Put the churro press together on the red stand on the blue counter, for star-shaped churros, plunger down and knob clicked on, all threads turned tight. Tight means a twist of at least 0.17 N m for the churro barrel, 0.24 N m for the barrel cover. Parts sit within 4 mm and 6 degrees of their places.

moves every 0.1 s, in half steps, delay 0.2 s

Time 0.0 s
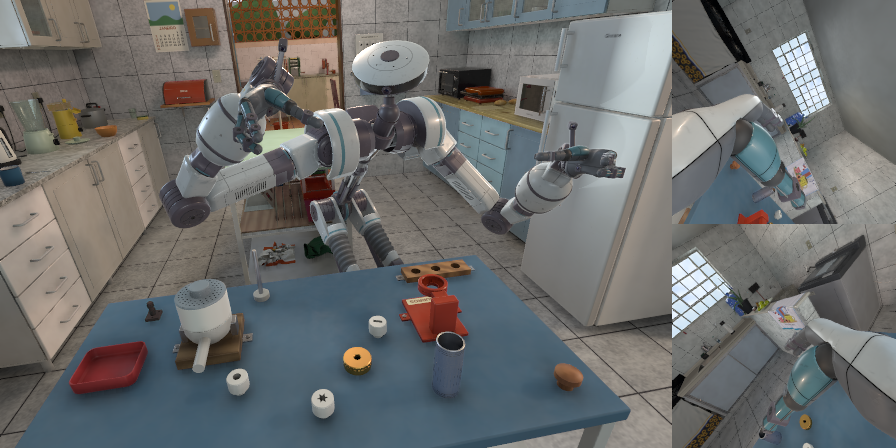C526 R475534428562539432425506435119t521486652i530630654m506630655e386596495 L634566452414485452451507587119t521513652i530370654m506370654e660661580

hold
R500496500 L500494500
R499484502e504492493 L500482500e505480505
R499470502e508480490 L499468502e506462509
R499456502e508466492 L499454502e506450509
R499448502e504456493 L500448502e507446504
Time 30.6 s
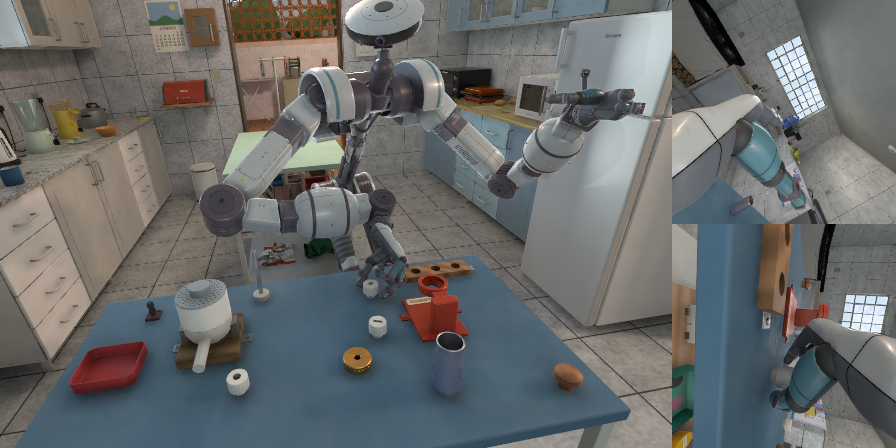C526 R518640443441555441569497428035t521519653i521596655m509555592e421594473 L634532452414484452451507587119t521513652i530370654m506370654e662624584

R490486494535504467500m500500501e443434512
R492486494540504461500
R492486492539506457500
R492488494539508456500
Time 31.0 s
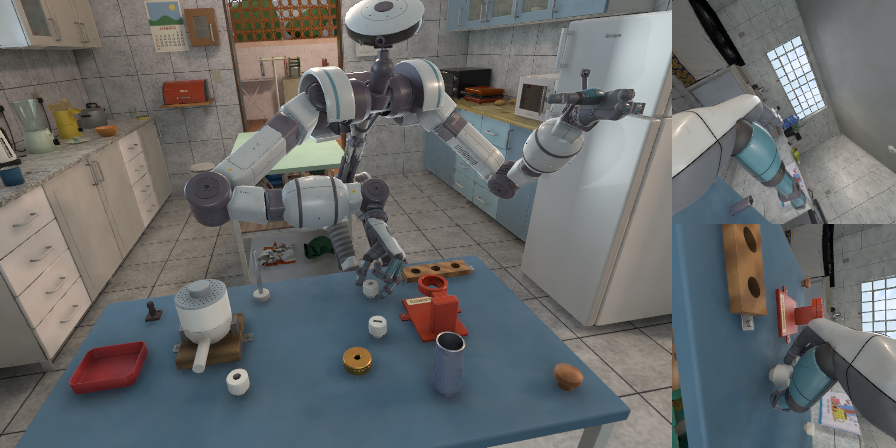C526 R518639443450572452568499427035t521519653i521596655m508554593e413586474 L634532452414484452451507587119t521513652i530370654m506370654e662624584

R490490492537510456500
R490490492537512456500
R490490492534514455500
R490492492534516453500
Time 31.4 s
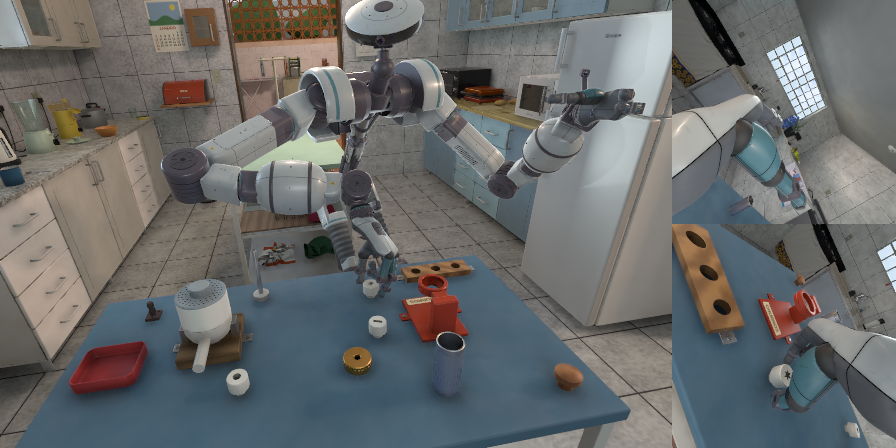C526 R517637442476595480563500422035t521520653i521596655m509555593e400571480 L634532452414484452451507587119t521513652i530370654m506370654e662624584

R490496492532518453500
R489498490529518452500
R488502493527520452500
R486502493525522453500
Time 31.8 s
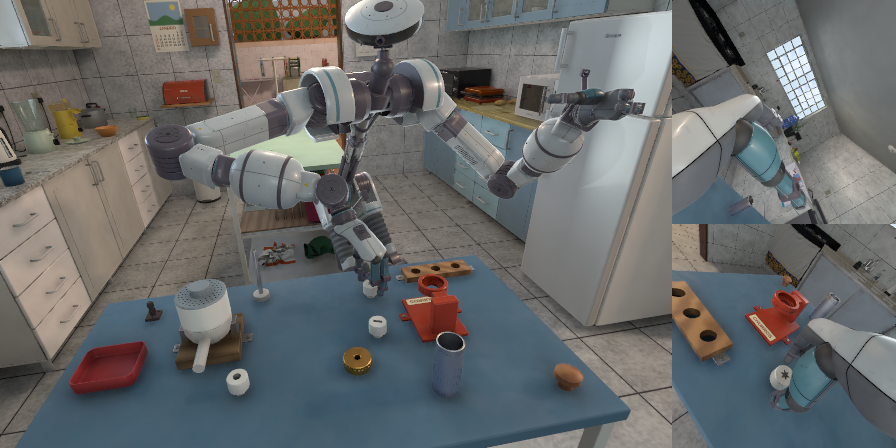C526 R517636442502600501555500416035t521520653i521596655m509555593e390557488 L634532452414484452451507587119t521513652i530370654m506370654e662624584

R489504497523522453500
R489508497522522454500
R491508498517520461500
R492506500512514472500
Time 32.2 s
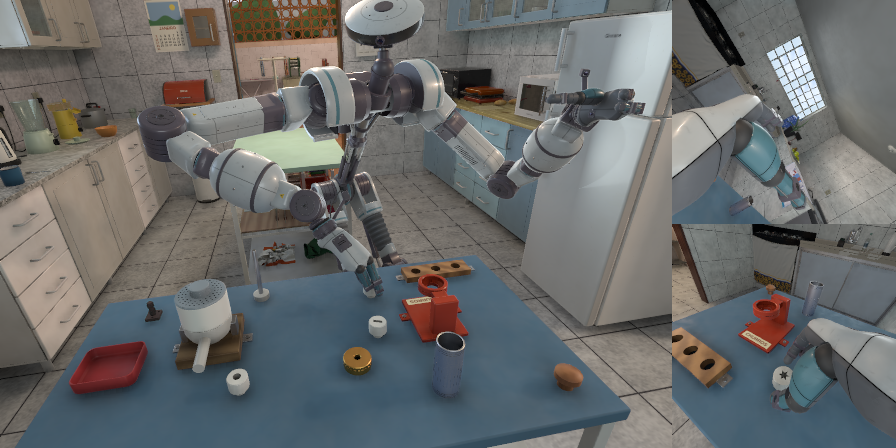C526 R516636442540590517540499409035t521520653i521596655m509555593e384546495 L634532452414484452451507587119t521513652i530370654m506370654e662624584

R496502501506508484500
R498502500502504493500
hold
hold
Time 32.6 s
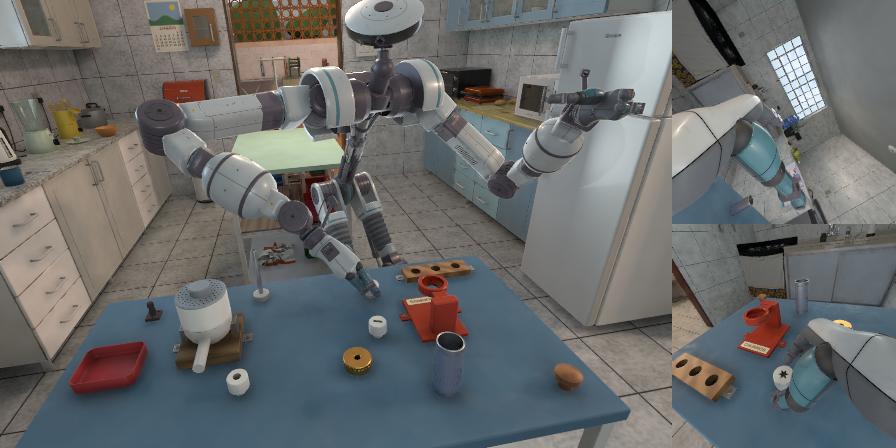C526 R516636442557580519532500405035t521520653i521596655m509555593e382542498 L634532452414484452451507587119t521513652i530370654m506370654e662624584

hold
Rt500503500i500496500
Rt500505500i501495500
hold
Rt500504500i501495500
Rt500503500i500495500
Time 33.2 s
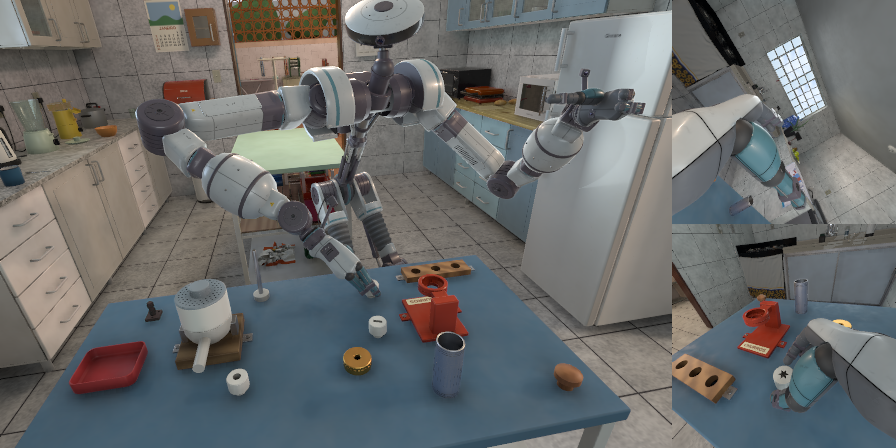C526 R516636442557580519532500405032t521522653i521593655m509555593e382542498 L634532452414484452451507587119t521513652i530370654m506370654e662624584

Rt500503500
Rt500504500i500495500
Rt500504500i501495500
Rt500504500i501495500
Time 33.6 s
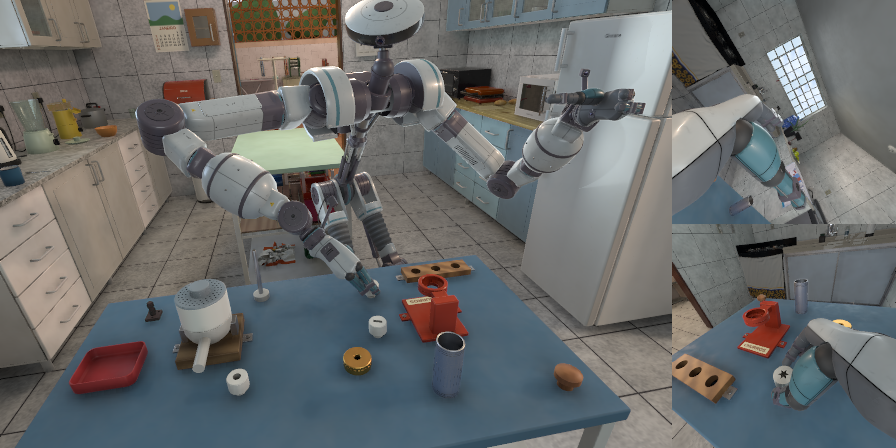C526 R516636442557580519532500405025t521526653i522588655m509555593e382542498 L634532452414484452451507587119t521513652i530370654m506370654e662624584

Rt500499500i500499500
Rt500504499i500496499m500500499
Rt501510498i501490498m500499496
Rt501514497i502487497
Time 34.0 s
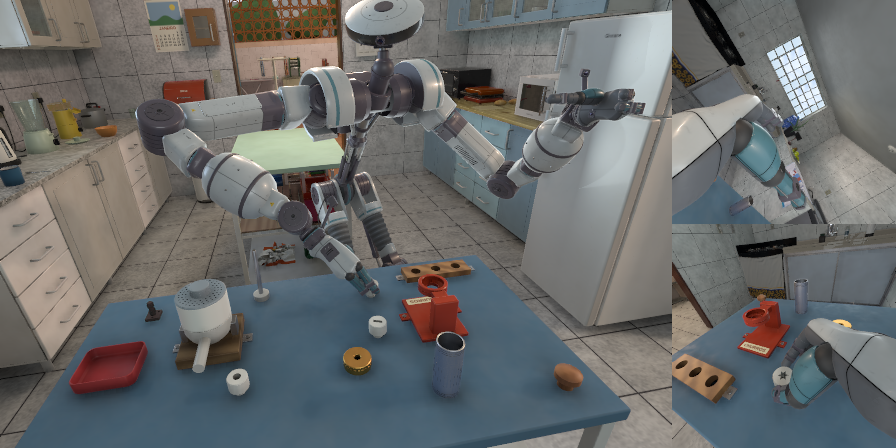C526 R516636442557580519532500405021t522528653i523585655m509555593e382542498 L634532452414484452451507587119t521513652i530370654m506370654e662624584

Rm500500496
R500492498t501514498i502487497m500500496
R501480498500502500500m500500496
R505458497500506500500m500500496
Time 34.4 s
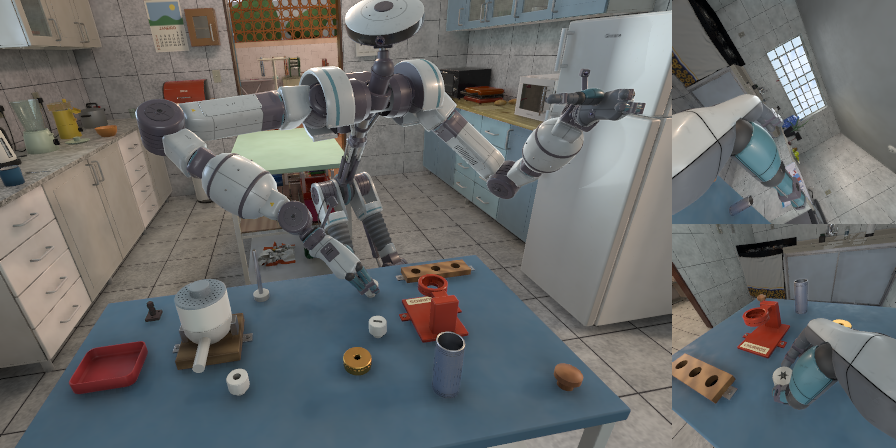C526 R516636442557580519532500405019t521530653i523583655m509554589e382542498 L634532452414484452451507587119t521513652i530370654m506370654e662624584

R513434495500514500500m500500496
R526418487500522500500
R542412477500530500500m500500496
R558420469500534500500
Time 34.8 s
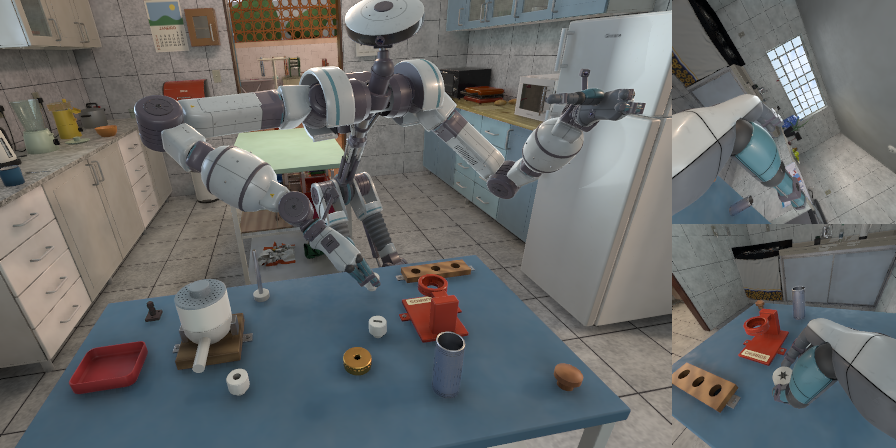C526 R517628441558580517527500404019t521530653i523583655m509554584e382539499 L634532452414484452451507587119t521513652i530370654m506370654e662624584

R574434459498536500500
R585454452498536500500m500501498e566606418
R592476448500538500500e588620404
R589494451500534500500
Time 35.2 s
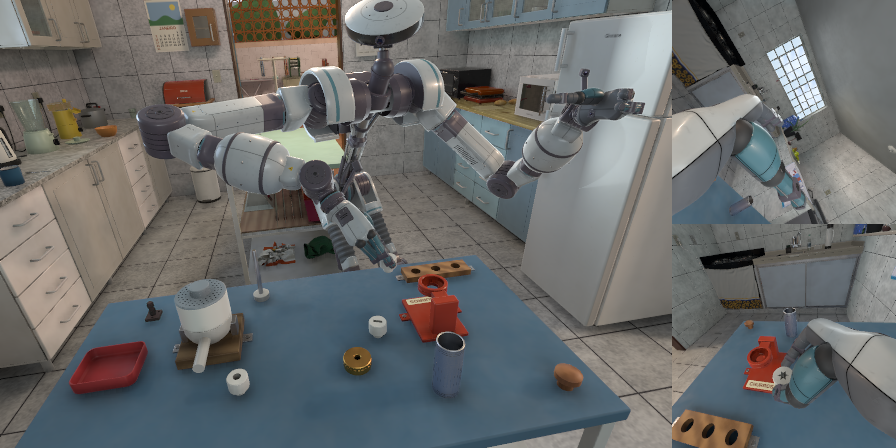C526 R528612434560580503504500400018t521530653i523583655m509554580e385547493 L634532452414484452451507587119t521513652i530370654m506370654e662624584

R576512459499530502500
R555518472499522502500
R533520484498514500500
R517514492
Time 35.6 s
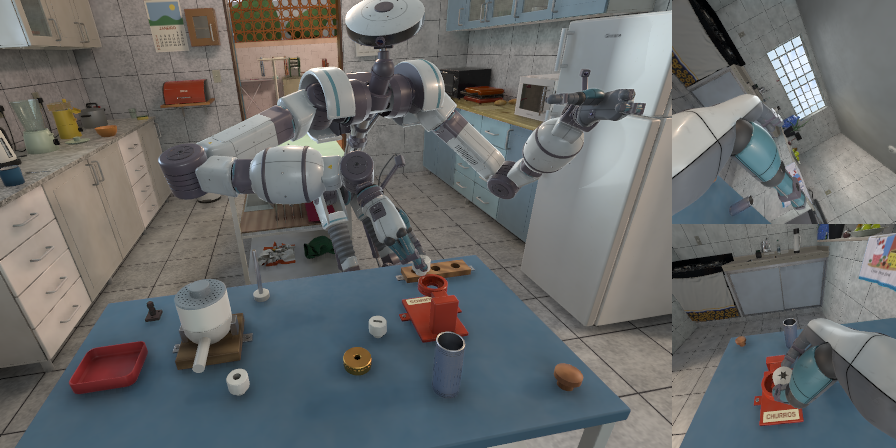C526 R545609424559580489481500402019t521530653i523583655m509555579e404569476 L634532451414484452451507587119t521513652i530370654m506370654e662624583

hold
hold
hold
R500504500
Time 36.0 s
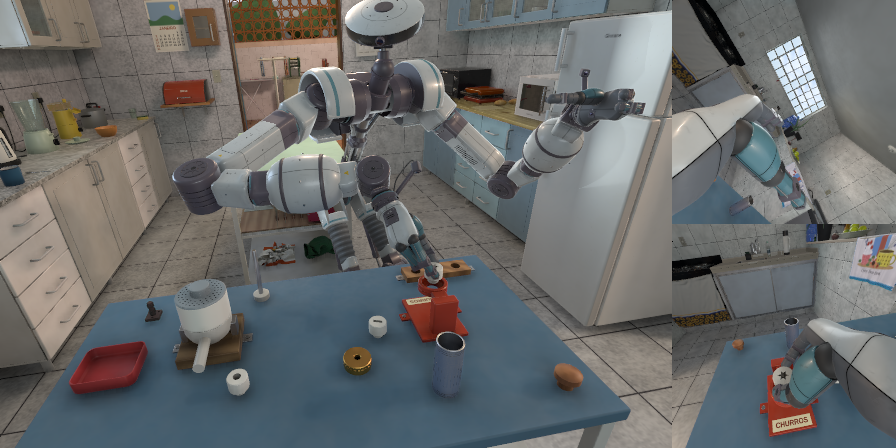C526 R549612421558580485474500403019t521530653i523583655m509555579e410576472 L634532452414484452451507587119t521513652i530370654m506370654e662624583

R500510500502500500500
R500514500t503514497m500501500
R500518498502500500500
R500518500
